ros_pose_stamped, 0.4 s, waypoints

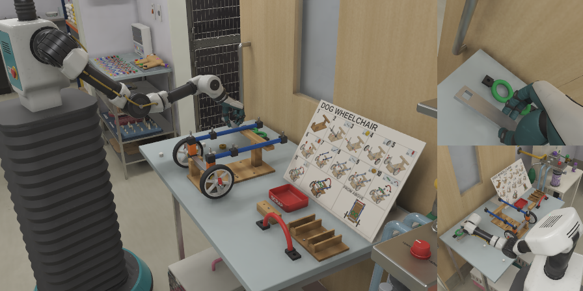R 642 -320 66, 0 -1 -100, 97 -26 0, 19, tips 15 28 124, 24 62 125, 6 62 125, -10 42 57, -22 42 52. Base. Camera -462 -1568 734, 57 70 -42, 76 -65 -5
pose: {position: {x: 0.6420, y: -0.3201, z: 0.0659}, orientation: {x: 0.794, y: 0.608, z: -0.001, w: 0.003}}
gripper: {position: 0.0187}
thumb: {thumb_x: 0.0152, thumb_y: 0.0279, thumb_z: 0.1241}
index: {index_x: 0.0237, index_y: 0.0618, index_z: 0.1251}
middle: {middle_x: 0.0059, middle_y: 0.0615, middle_z: 0.1252}
ring: {ring_x: -0.0098, ring_y: 0.0415, ring_z: 0.0567}
little: {little_x: -0.0219, little_y: 0.0416, little_z: 0.0515}
base: {forward: 0.0000, left: 0.0000, turn_left: 0.000}

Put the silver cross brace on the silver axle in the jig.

pose: {position: {x: 0.6247, y: -0.3332, z: 0.1642}, orientation: {x: 0.784, y: 0.621, z: -0.001, w: 0.002}}
gripper: {position: 0.0042}
thumb: {thumb_x: 0.0170, thumb_y: 0.0482, thumb_z: 0.1177}
index: {index_x: 0.0220, index_y: 0.0523, index_z: 0.1217}
middle: {middle_x: 0.0055, middle_y: 0.0514, middle_z: 0.1211}
ring: {ring_x: -0.0098, ring_y: 0.0421, ring_z: 0.0561}
little: {little_x: -0.0219, little_y: 0.0415, little_z: 0.0506}
base: {forward: 0.0000, left: -0.0001, turn_left: 0.000}
